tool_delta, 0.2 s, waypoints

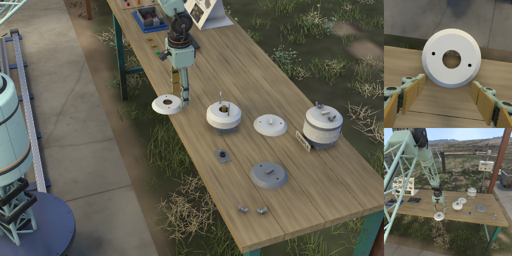R -42 1162 1633, 0 100 0, -34 0 94, 98. Base. Camera 1201, 0 63 77, 100 -1 0

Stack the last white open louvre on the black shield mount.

R536501500500500500540 B500500500
